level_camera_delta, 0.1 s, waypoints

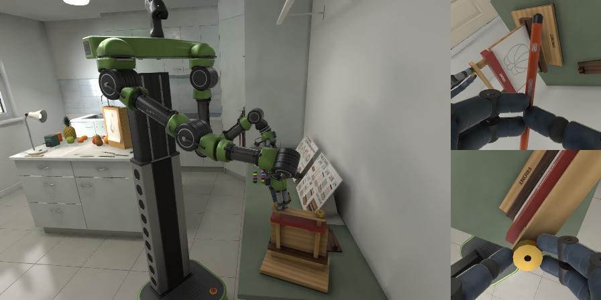R 181 492 826, 9 98 20, 27 17 -95, 22, tips 0 -20 146, 12 19 147, -12 20 147. L 220 425 1126, 11 69 -71, 68 47 56, 0, tips 0 7 128, 12 -7 130, -12 -7 130. Base. Camera 1618, -1 32 95, 100 3 0

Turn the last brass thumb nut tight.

R500500500501503501484t500505498i500496499m500495499 L500500500500500499500t500492498i500518482m500518482 B500500500
